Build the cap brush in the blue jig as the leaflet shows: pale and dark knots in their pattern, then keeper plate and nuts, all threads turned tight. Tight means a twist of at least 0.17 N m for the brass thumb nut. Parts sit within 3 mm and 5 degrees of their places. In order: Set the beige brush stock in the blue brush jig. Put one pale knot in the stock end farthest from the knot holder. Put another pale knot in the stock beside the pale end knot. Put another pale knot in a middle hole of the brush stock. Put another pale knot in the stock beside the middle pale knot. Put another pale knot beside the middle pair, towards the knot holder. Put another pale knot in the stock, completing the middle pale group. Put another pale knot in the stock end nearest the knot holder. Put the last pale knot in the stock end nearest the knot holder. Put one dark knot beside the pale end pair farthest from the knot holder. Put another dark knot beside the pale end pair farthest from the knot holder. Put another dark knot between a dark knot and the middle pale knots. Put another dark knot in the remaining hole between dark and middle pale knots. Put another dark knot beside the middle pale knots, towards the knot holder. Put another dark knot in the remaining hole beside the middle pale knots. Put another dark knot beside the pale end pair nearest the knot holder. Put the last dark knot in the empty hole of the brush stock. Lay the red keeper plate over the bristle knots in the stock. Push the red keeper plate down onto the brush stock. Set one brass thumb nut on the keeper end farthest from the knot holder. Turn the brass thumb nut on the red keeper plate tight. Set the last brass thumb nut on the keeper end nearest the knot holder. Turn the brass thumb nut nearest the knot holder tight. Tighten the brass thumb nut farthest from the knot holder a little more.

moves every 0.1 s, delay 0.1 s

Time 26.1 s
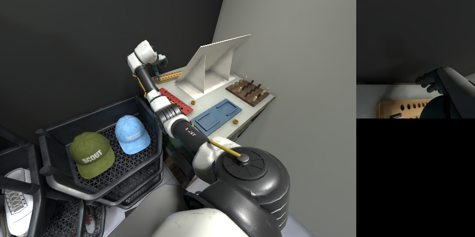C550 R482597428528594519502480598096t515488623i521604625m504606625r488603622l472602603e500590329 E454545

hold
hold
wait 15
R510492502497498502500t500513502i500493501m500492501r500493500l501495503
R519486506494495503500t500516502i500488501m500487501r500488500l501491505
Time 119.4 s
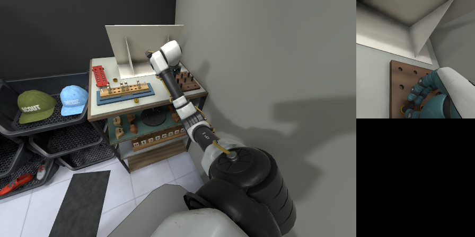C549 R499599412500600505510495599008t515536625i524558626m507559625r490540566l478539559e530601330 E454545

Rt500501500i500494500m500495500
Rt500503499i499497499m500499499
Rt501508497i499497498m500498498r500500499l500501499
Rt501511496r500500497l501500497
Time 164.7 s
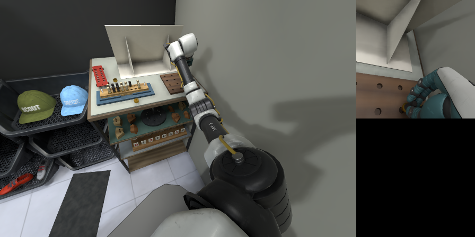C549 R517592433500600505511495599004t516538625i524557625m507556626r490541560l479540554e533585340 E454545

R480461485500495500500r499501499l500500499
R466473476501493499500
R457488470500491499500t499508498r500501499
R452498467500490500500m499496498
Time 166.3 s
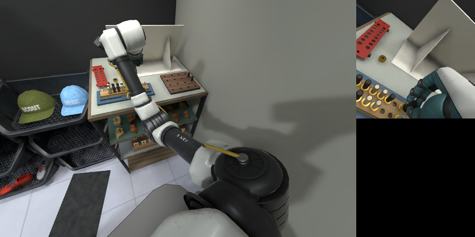C549 R452583390498600505463495593003t515538625i524557626m506556626r490542558l478541552e489595318 E454545

R494523495
R500514498
hold
hold
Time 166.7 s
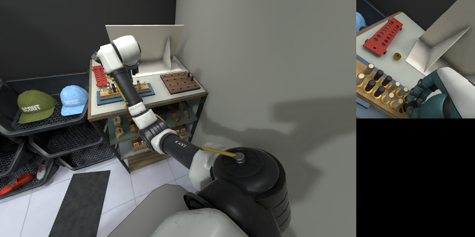C549 R449591388498600504461495592003t515538625i524557626m506556626r490542558l478541552e490599315 E454545

hold
R500498498501500500500
R500500498503500501500
R500501497503500501500
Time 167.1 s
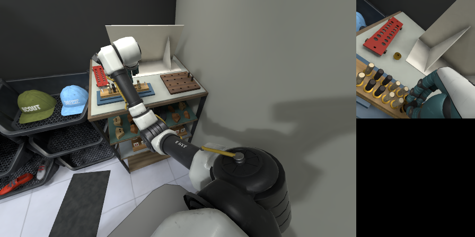C549 R449591388498600505461495592003t515538625i524557626m506556626r490542558l478541552e490599315 E454545

R500503497503500500500
R500503498
R500504498
R500504499
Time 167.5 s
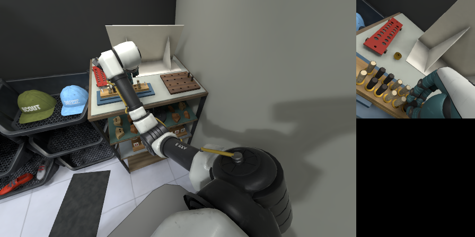C549 R449593387498600508460491591003t515538625i524557626m506556626r490542558l478541552e491602313 E454545

R500505499
R500504499
hold
R500499498
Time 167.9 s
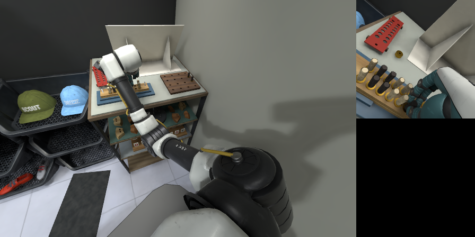C549 R449595388497600508461491591003t515538625i524557626m506556626r490542558l478541552e491603312 E454545

hold
Rt499509497i499495498m500496498l501501500
hold
Rt499507498i499496498m500497498
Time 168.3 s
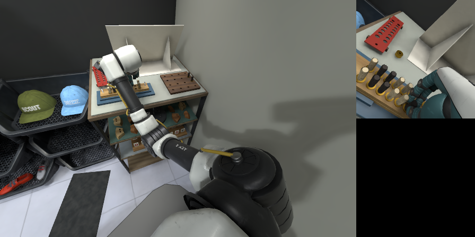C549 R449595387497600508461491591003t515538625i524556626m506555626r490542558l478541552e491603312 E454545

Rt500503500i500499500m500499500
Rt500499500i500501500m500501500l500499500
Rt500497499i500503500m500503500
Rt500495499i500505500m500505500
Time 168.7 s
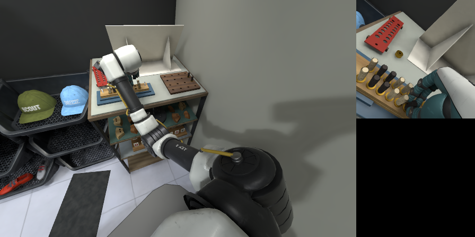C549 R449595387498600508461491591006t515537625i524558626m506557626r490542558l478541552e491603312 E454545

Rt500492500i500507500m500508500r500500502l500499502
Rt500495500i499504500m500505500
Rr500497504l501499505
R501496499r500497504
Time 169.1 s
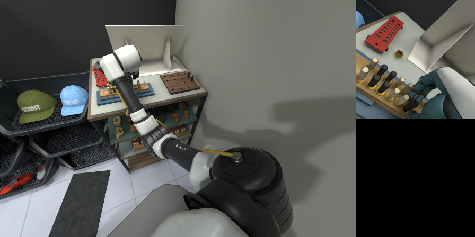C549 R449595387498600508461492591018t515530625i524564626m506563626r490541560l478540555e491603312 E454545

R501486499i500499500m500499500r500498504l501500504
R503473500501501500500l500500502
R517470506501505500500r500500502l500500502
R534477514500510500500
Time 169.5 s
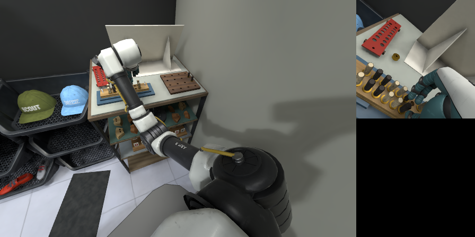C549 R451588388498600509463491592017t515531624i524563626m506563626r490539564l479539559e491599315 E454545

R548489521499514500500r500501501
R553495524499516501500r500501501
R555500524499516500500
R554500523500516500500
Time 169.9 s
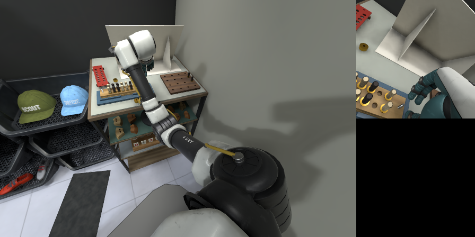C549 R471586398499600508482492598017t515531624i524563626m506562626r490540566l479539560e504598325 E454545

R553500522500516500500
R553499523500516500500
R554500524499516500500
R554500524499516500500
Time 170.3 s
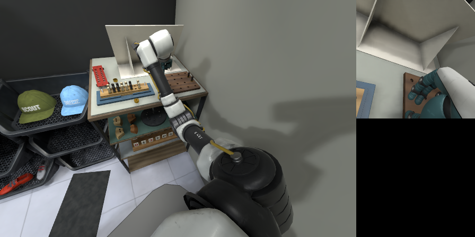C549 R492586408500600507504493600017t515531624i524563626m506562626r490540566l479539560e520597332 E454545

R554500524500516500500
R553500523500515500500
R553500523500515500500
R554499523500516500500
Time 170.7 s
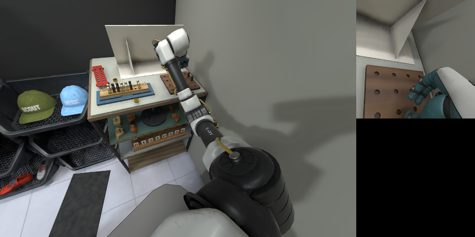C549 R511587416501600506523494597017t515531624i524563626m506562626r490540566l479539560e532594335 E454545

R552503523500516500500
R548507521500514500500
R533514514500510500500
R517517506
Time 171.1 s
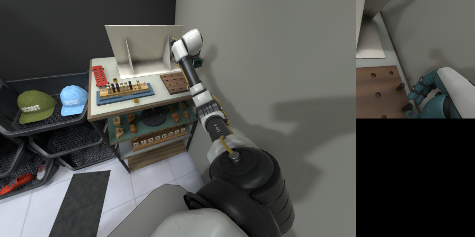C549 R532591426502600505543495590017t515531624i524563626m506562626r490540566l479539560e544588338 E454545

R505513500500502499500
hold
R499499498
hold
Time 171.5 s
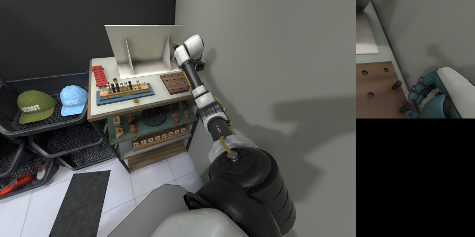C549 R533595427503600505544495589017t515531624i524563626m506562626r490540566l479539560e545589337 E454545

hold
R500508498t500505500i500494500m500494500
R499517498
R499515498t500505500i500494500m500494500
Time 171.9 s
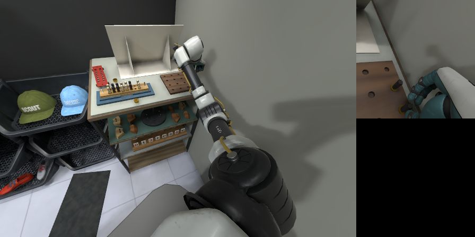C549 R533597426503600505544495589013t515533624i524560626m506560626r490540566l479539560e546590337 E454545

R499505499t500505500i500494500m500494500
Rt500505500i500494500m500494500
Rt500502499i500498499m500499499
Rt501506498i499497498m500498498r500500499l500500499
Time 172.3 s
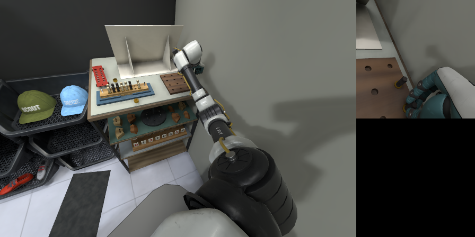C549 R533600427503600505544494589004t515535625i524554626m506554626r490540566l479539560e547592336 E454545

Rt501509497r500500497l501500497
R500497498t501509497i499496498m500496498
R500495498r500500497
R500492498i499495499r500500497l500500498
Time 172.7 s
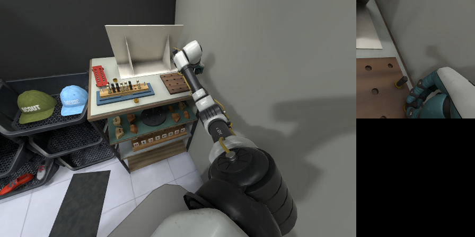C549 R533600426503600505544495590003t515537624i524555625m506555625r490540563l479539557e547592336 E454545

R500490499l500500498
R500488499
R500485498r500501498l500501498
R500475498
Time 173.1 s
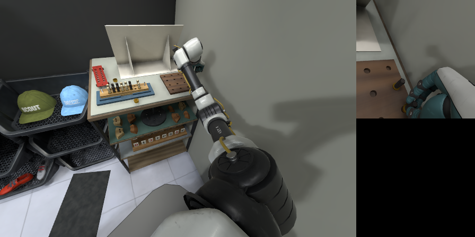C549 R533596426503600505544495590003t515537624i524555626m506555625r490540560l479540555e545590337 E454545

R499466498500499500500
R488460494500496500500r500501498l500501498
R474462488500492500500
R458473483501488500500
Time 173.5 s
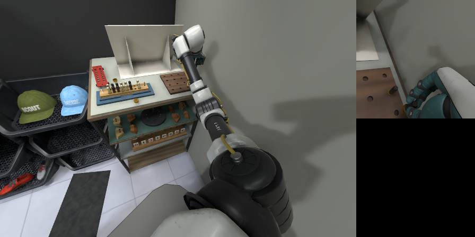C549 R528583425502600505540495592003t515537624i524555626m506555625r490541558l478541552e539585340 E454545

R448487479500485500500
R443497477500483500500
R442499477500482500500
R443499477500482500500
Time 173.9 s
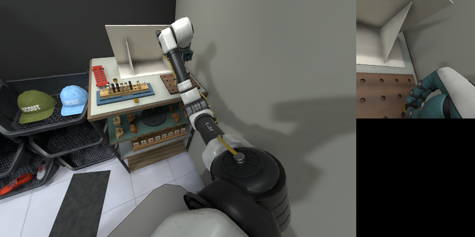C549 R507580417501600506519494598003t515537624i524555626m506555625r490541557l478541552e526589338 E454545

R442498477500482500500
R442498477500483500500
R443498478500483500500
R443498477500483501500
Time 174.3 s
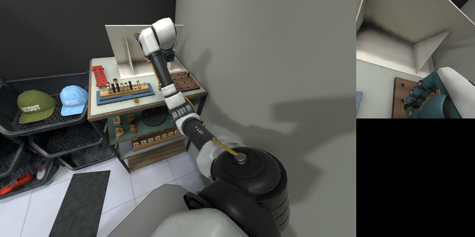C549 R484580408500600506495494600003t515537624i524555626m506555625r490541557l478541552e511591333 E454545

R442498477500482501500
R442498477500482500500
R443500478500483500500
R451509481500485500500
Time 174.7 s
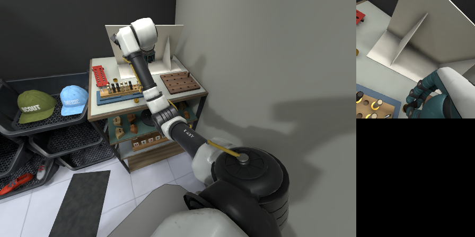C549 R462580400499600506471494596003t515537624i524555626m506555625r490541557l478541552e496590326 E454545

R462520484500488500500
R479527490500493500500
R492524495
R500514499
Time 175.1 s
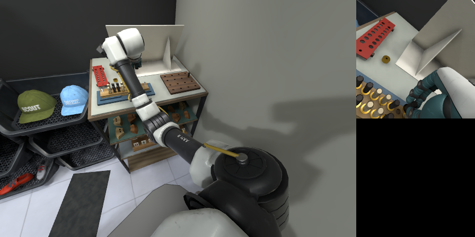C549 R451589396499600505460495592003t515537624i524555626m506555625r490541557l478541552e493595320 E454545

hold
Ri498494498r499501500
R500498498
hold
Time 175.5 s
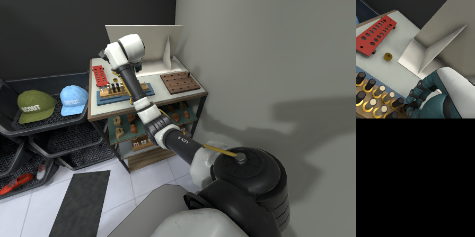C549 R451591396498600505461494592003t515537624i524555626m506555625r490542557l478541552e493596320 E454545

R500499498499500501500t501506499i499495498m500497499
R500500499499500502500t501505499i499496498r500500501l501500501
R500501499499500503500m500498499
R501502499499500503500t501506498l501499501
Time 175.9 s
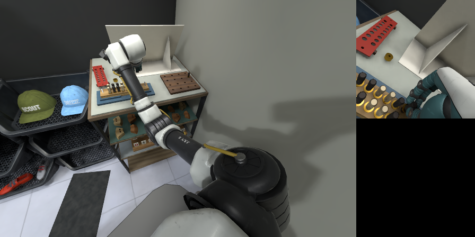C549 R451592396496600504461495592004t515536625i524554626m506554625r490542558l479541553e494596320 E454545

R501503499499500503500r500500501l500499501
R501504499
R500504499
R499504498
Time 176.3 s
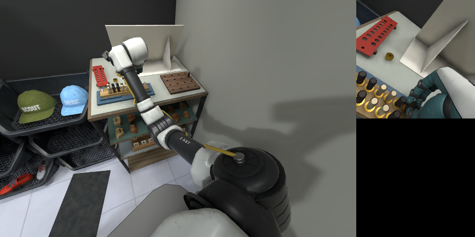C549 R451594396493600503461495592004t515536624i524555625m506555625r490542559l478540554e496598321 E454545

R499504498
R500503498
hold
hold
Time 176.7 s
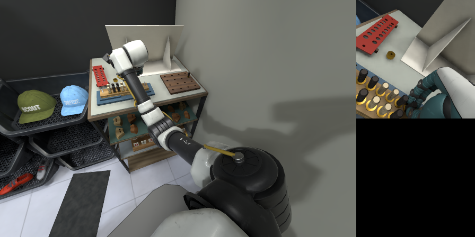C549 R451596396493600503461494592004t515536624i524555625m506554625r490542559l478540554e496599320 E454545

hold
Rt500504499i500497499m500499500
Rt500501500i500499500
Rt500498500i500502500m500502500
Rt500496500i500504500m500504500
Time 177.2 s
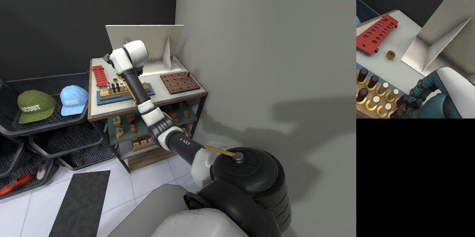C549 R451596396493600503461494592005t515535625i524555626m506555626r490542559l478540554e496599320 E454545

Rt500494500i500508500m500508500r500500501l500500501
Rm500508500r500498503l500500502
Rt500498500m500504500r500498503
Ri500501500r500498503l500500502
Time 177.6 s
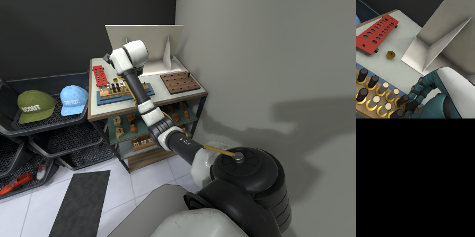C549 R451596396493600503461495592018t515530625i524563626m506563625r490540562l478540555e496599320 E454545

R500494499t500501500r500499503
R500483499r500500502l500500502
R505472501500502500500r500500502
R519471508500506500500
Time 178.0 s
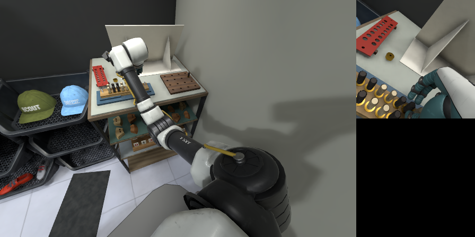C549 R452590396493600503461495592017t515531625i524563626m506563625r490540564l478540557e495596321 E454545

R534478516500511499500r500501502l501500501
R545489523500514499500
R549496526500516499500
R550500526500516499500l500499501
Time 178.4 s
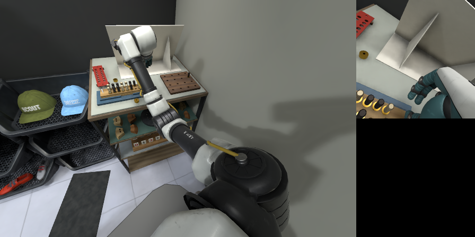C549 R467585405495600504478495597017t515531625i524563626m506563625r490540566l479540558e503593329 E454545

R550500525500516499500
R549500525500516499500
R550500525500516499500
R549500525501516499500
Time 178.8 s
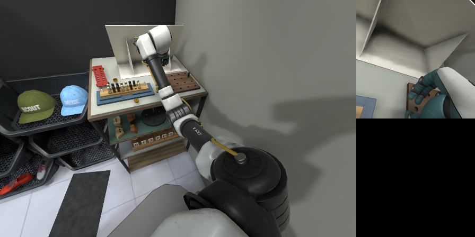C549 R487586416497600504500496600017t515531625i524563626m506563625r490541566l478539559e515591334 E454545

R550500526501516498500
R550500526501516498500
R550499526500516499500
R551500525500517499500
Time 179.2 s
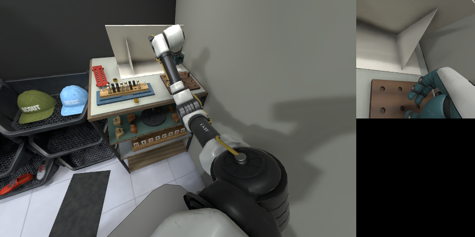C549 R505587425499600505519495598017t515531625i524563626m506563625r490541566l478539559e522588337 E454545

R549500525501516499500
R546504523501515498500
R539509520501513499500
R524515511500508499500
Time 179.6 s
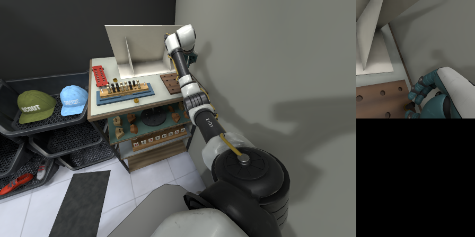C549 R525590436502600505541495591017t515531625i524563626m506563625r490541566l478539559e529580342 E454545

R511517504
R503511499501501499500
hold
hold
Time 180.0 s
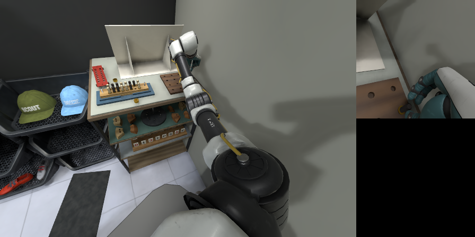C549 R528595438503600505544494589017t515531625i524563626m506563625r490541566l478539559e530582341 E454545

hold
R499508499t500503500i500496500m500497500
R499516499t500506500i500494500m500495500
R500515498i500494500m500495500
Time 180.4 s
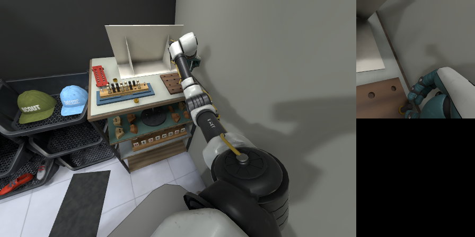C549 R528598438503600505544494589012t515533625i524560626m506560626r490541566l478539559e531583340 E454545

R500504498t500505500i500493500m500494500
Rt500505500i500493500m500494500
Rt500501499m500499499
Rt500506498i499498498m500498498r500500499l501500500
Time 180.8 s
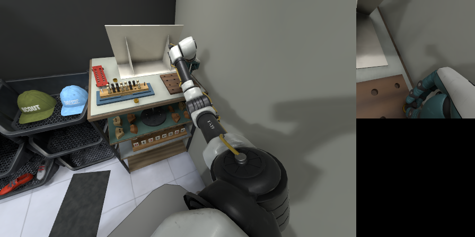C549 R528600438503600505544494589004t515536625i525554627m506556626r490541566l478539559e531584340 E454545

Rt501509497i498498498m500497498r500500497l501500497
R501497499t501508498i499499499m500498499
R501495498i499497499m500497499r500500497
R500492498r500500497l500500498
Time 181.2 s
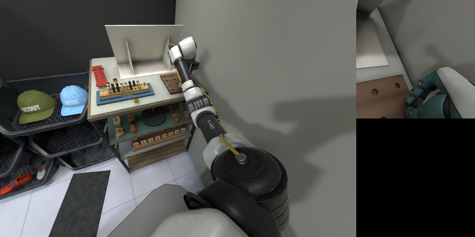C549 R528599438503600505544494589004t515537624i524555626m507557626r490540563l479539557e531584340 E454545

R500490498r500500497l500501498
R500488498
R500485498
R500477498r500501499
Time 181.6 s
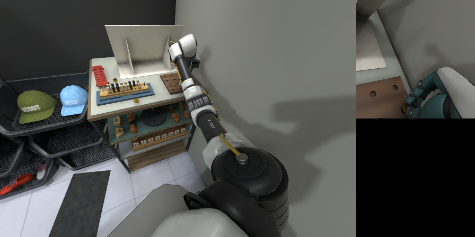C549 R528596438503600505544494589004t515537624i524555626m507557625r490540561l479540555e530582341 E454545

R499469497
R492462493500497500500
R483461487500494500500
R469472478500490500500
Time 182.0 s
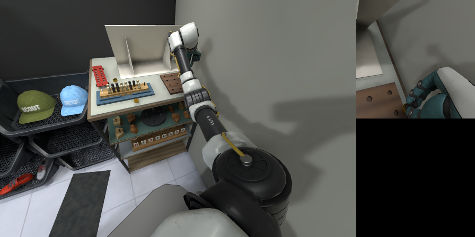C549 R525583436502600505541494591004t515537624i524555626m507557625r490541560l479540554e527577343 E454545

R459486471500487500500
R452497468500484500500
R453499468500484500500m499496498r500501499l500500499
R452499468499484500500t501508497i499496498m499495498r500501498
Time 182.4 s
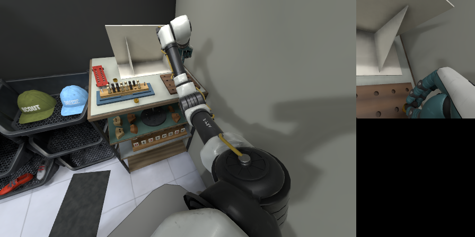C549 R508580425502600506522494597004t515537624i524555626m506556625r490541560l478540554e522584339 E454545

R453499467499484500500l500501498
R452498467500484500500t500507498i499496499m500496499
R453498468500484500500t500506499m500497499l501500500
R453498468500484500500t500505499
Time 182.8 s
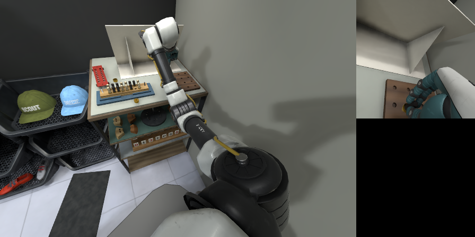C549 R489580413501600506501494600003t515537624i524555626m506556626r490542558l478541553e513589334 E454545

R453498468500484501500r500500501
R452499468499484501500t500506498i499497499l500500501
R452498468499484500500
R453498468500484500500
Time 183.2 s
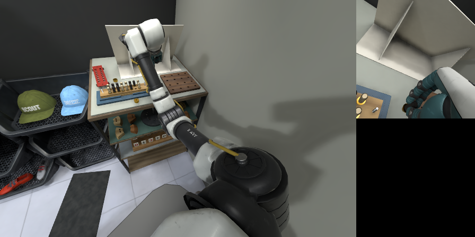C549 R470580401499600506479494598003t515537625i524554626m506556626r490542559l479541554e501592328 E454545

R454500469500485500500
R462511474500488500500
R472522481500491500500
R486527489500495500500
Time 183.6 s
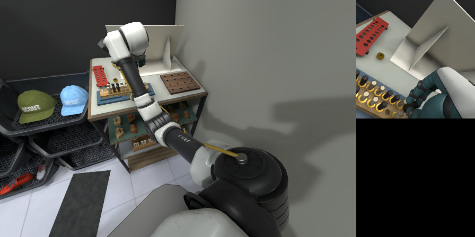C549 R455585391498600506462494593003t515537625i524554626m506556626r490542559l479541554e493596320 E454545

R495522495
R500512498
hold
R500499499
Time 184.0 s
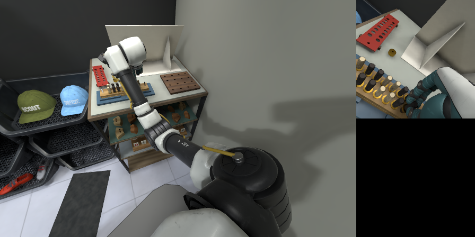C549 R454591390498600506461494592003t515537625i524554626m506556626r490542559l479541554e494600317 E454545

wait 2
R501499499
R500501498501499500500
R500503498501499499500
R499505498
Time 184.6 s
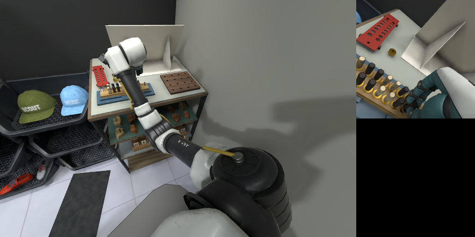C549 R454592390498600506461494592003t515537625i524554626m506556626r490542559l479541554e494600317 E454545

R500505499
R500505498
R500504498
R500503498
